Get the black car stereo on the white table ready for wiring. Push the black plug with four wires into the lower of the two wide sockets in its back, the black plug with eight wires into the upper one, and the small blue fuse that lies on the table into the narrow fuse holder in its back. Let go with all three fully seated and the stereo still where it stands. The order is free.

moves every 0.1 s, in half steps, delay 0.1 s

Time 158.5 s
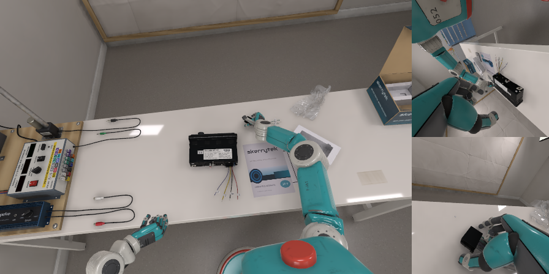C561 R531702378452581533557500582032t510503582i510560583m504529548r494527543l486526539e561649309 L456655274493555583401489499020t510490582i510448583m504471549r493474544l486474540e450642196

hold
Ri500502500
R502498496503504500500t500504500i500498500
R502500496507506502500
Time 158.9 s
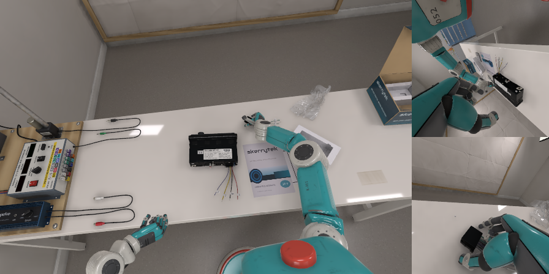C561 R531702377452582533557500582031t510503582i510560583m504529549r494527543l486526539e561649309 L456655274493555583401489499020t510490582i510448583m504471549r493474544l486474540e450642196

R501500494507504502500t500504500
Rt500504500i500498500
hold
Rt500504500i500498500
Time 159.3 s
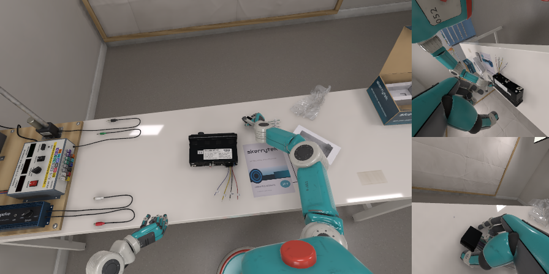C561 R531702378452580537559498581025t510508582i510557583m504529549r494527543l486526539e561649309 L456655274493555583401489499020t510490582i510448583m504471549r493474544l486474540e450642196

Rt500504500i500498500
Rt500504500
Rt500504500i500498500
Rt500504500i500497500
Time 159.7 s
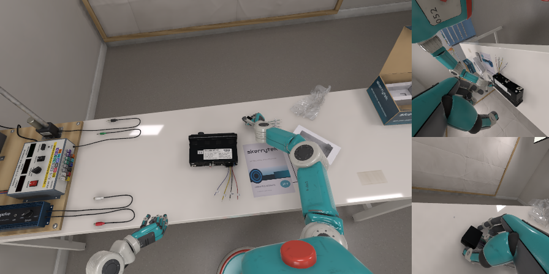C561 R531702378452580537559498581020t510512582i510555583m504529549r494527543l486526539e561649309 L456655274493555583401489499020t510490582i510448583m504471549r493474544l486474540e450642196

Rt500505500
Rt499505500i500496500
Rt500502499i501497499
Rt500508498i501491499
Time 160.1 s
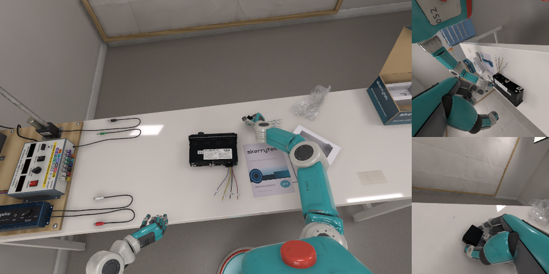C561 R531702378452580537559498581015t510516583i510553583m504529549r494527543l486526539e561649309 L456655274493555583401489499020t510490582i510448583m504471549r493474544l486474540e450642196

Rt501514496i501485497m500500498r500500498l500500498
Rt502516495i502483496
Rt502517495i502483496m500500498
Rt502515496i502486497m500500498r500500498l501500498
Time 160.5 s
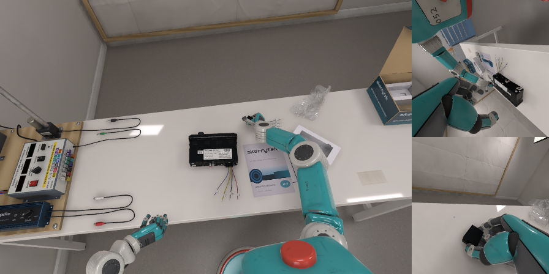C561 R531702378452580537559498581013t510517582i510551583m504529547r494527542l486526538e561649309 L456655274493555583401489499020t510490582i510448583m504471549r493474544l486474540e450642196

Rt501510498i501491499m500500498
Rt501508498i500493499m500500498r500500498
Rm500500498l500501499
Ri500492499
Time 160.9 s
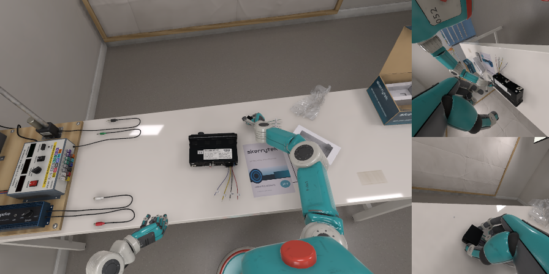C561 R531702378452580537559498581013t510517582i510551583m504529545r494527540l487526536e561649309 L456655274493555583401489499020t510490582i510448583m504471549r493474544l486474540e450642196

Rr499501499
hold
hold
hold
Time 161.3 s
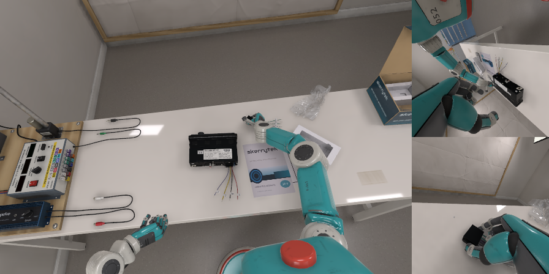C561 R531702378452580537559498581013t510517582i509552583m504529543r493528538l486527535e561649309 L456655274493555583401489499020t510490582i510448583m504471549r493474544l486474540e450642196

hold
R500474490e505482504
R500448483
R498428470
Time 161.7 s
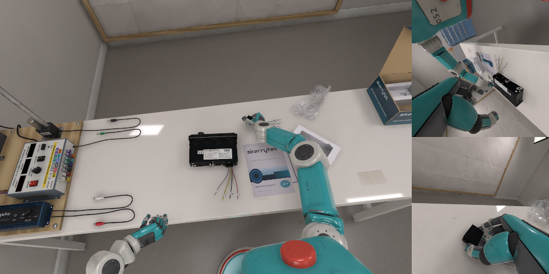C561 R531700377452580537559498581013t510517582i509552583m504529543r493528538l486527535e562648309 L456656274493555583401489499020t510490582i510448583m504471549r493474544l486474540e450642196

R492418456
R489414444t500508498i501490499
R484418435500502500500t500510497i502488498
R481440420499514498500t500512497i502487498m500500499r500500499l500501499
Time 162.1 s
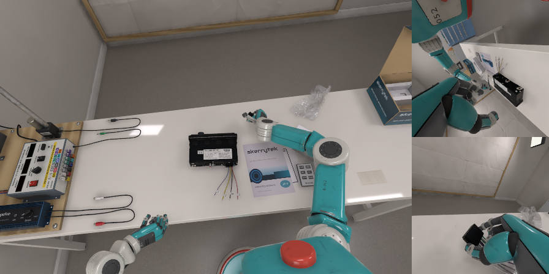C561 R530684369452580537559498581013t511517582i509552583m504529543r493528538l486527535e573641306 L457655274493555583401489499020t510490582i510448583m504471549r493474544l486474540e450642196

R479464407496524495500t501514496i502486497
R476482399495530494500t501515495i501484496
R474494397494534495500t502516495i502483496m500501499r500501499
R475498395496536495500i502483496
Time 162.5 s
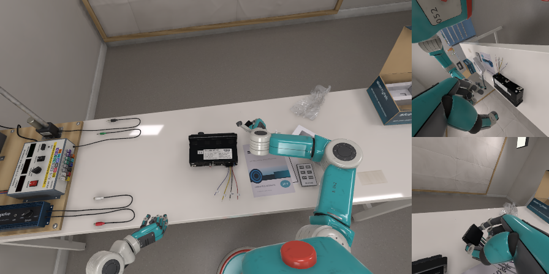C561 R525676352460582542570497571013t510517582i510551583m504529543r493528538l486528534e575640305 L456655274493555583401489499020t510490582i510448583m504471549r493474544l486474540e450642196

R475498395495538494500t502517494e428482520 Le499500506
R475498395495538494500e414478518
R473500398495536494500e404466511
R473506413496536495500e400462502
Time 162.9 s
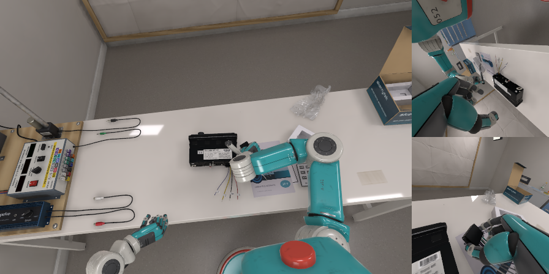C561 R520675330475584548586497550013t510518582i510551583m504530542r493529537l486528534e563637309 L456656274493555583401489499020t510490582i510448583m504471549r493474544l486474540e450642196

R475514432498538497500e402468492
R471524457497538500500e415486488
R469532478497538500500e425498486
R470538490498536501500t501514496i501486497e434506484
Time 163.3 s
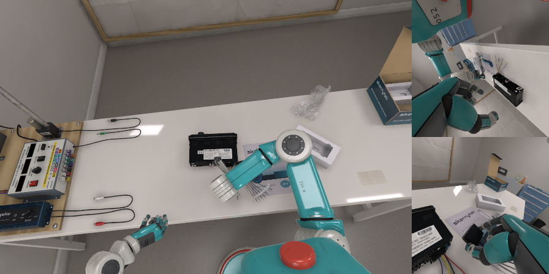C561 R514678316490586551596495526013t511518582i510551583m504530542r493529537l486528534e544631308 L456656274493555583401489499020t510490582i510448583m504471549r493474544l486474540e450642196

R474538495501534502500t501509498i501491499e444514484
R476536498501530502500t501508498m500499500e452524485
R478536501500524503500t500508498i501492499m500499501r500499501e458528486
R486540508500516503500t500508498l500499501
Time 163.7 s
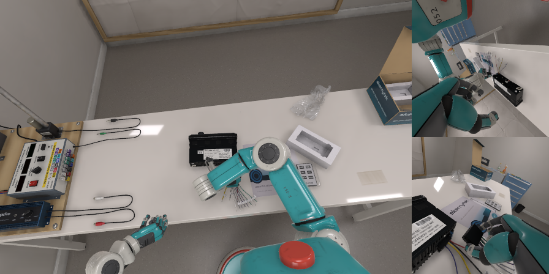C561 R508686315503586552600496502014t511517582i510551583m504530542r493529537l486528534e532633305 L456656274493555583401489499020t510490582i510448583m504471549r493474544l486474540e450642196

R494542512500508500500m500500501
R499534513500504500500r500500501
R503524510
R504512505
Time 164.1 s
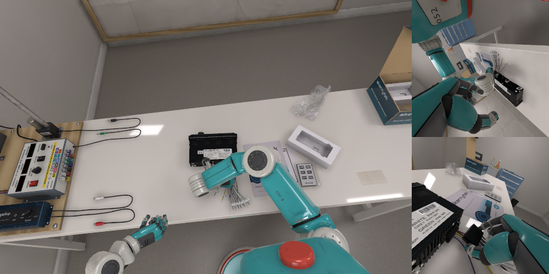C561 R506694318506586551600496493013t510517582i510552583m504529543r493528538l486527535e528639304 L456656274493555583401489499020t510490582i510448583m504471549r493474544l486474540e450642196

R503504500
hold
hold
hold
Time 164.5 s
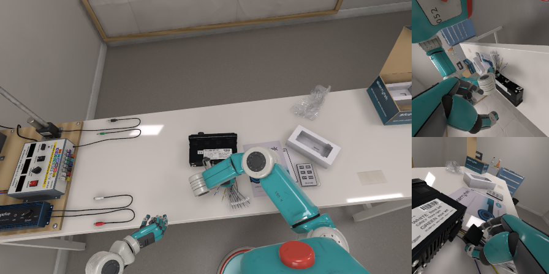C561 R506696319506586551600497493014t510517582i510552583m504529543r493528539l486527535e527640304 L456655274493555583401489499020t510490582i510448583m504471549r493474544l486474540e450642196

hold
R503498500
R504500502
hold
hold
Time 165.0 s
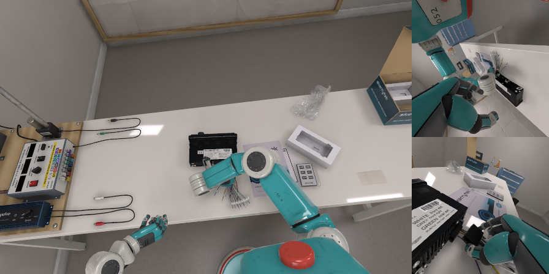C561 R506697319506586551600497493014t510517582i510552583m504529543r493528539l486527535e528640304 L456655274493555583401489499020t510490582i510448583m504471549r493474544l486474540e450642196

hold
R502500503497500500500
R503502510494502502500
R505502514494502502500
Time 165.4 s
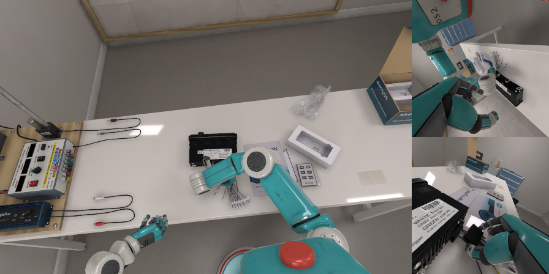C561 R506697320506586550600497493014t510517582i510552583m504529543r493528539l486527535e528640304 L456655274493555583401489499020t510490582i510448583m504471549r493474544l486474540e450642196

R505502514493502500500
R504502512
R503502508496500501500
R502500503
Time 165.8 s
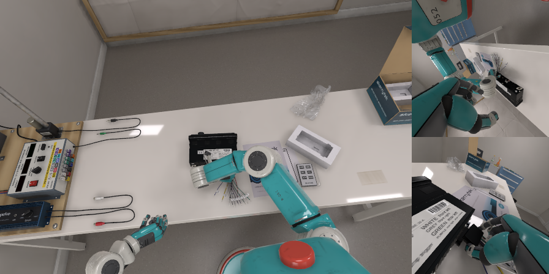C561 R507698323507588546600497492014t510517582i510552583m504529543r493528539l486527535e529641304 L456655274493555583401489499020t510490582i510448583m504471549r493474544l486474540e450642196

hold
hold
hold
hold
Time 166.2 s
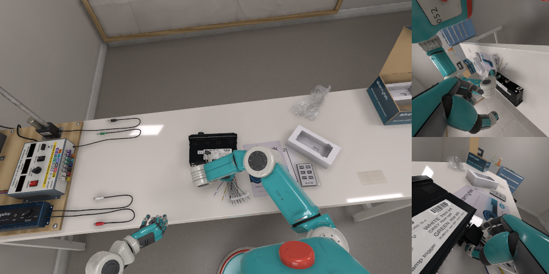C561 R507698323506589545600497492014t510517582i510552583m504529543r493528539l486527535e529641304 L456655274493555583401489499020t510490582i510448583m504471549r493474544l486474540e450642196

hold
R503500500
hold
R503500500
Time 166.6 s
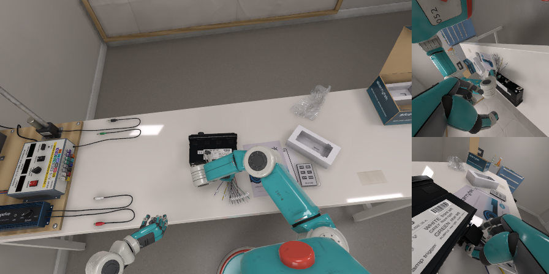C561 R507698323506589545600497492014t510517582i510552583m504529543r493528539l486527535e529641304 L456655274493555583401489499020t510490582i510448583m504471549r493474544l486474540e450642196

R503498500
R501498502
R501498502
hold
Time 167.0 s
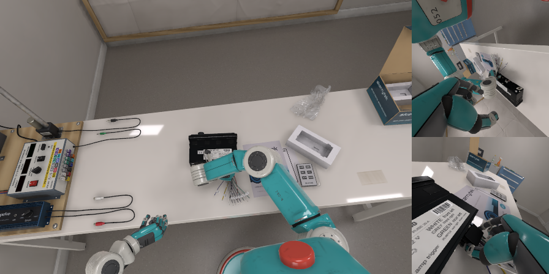C561 R506698324506589545600497492014t510517582i510552583m504529543r493528539l486527535e529641304 L456655274493555583401489499020t510490582i510448583m504471549r493474544l486474540e450642196

R502500499
hold
R502500499
R502498499496496501500
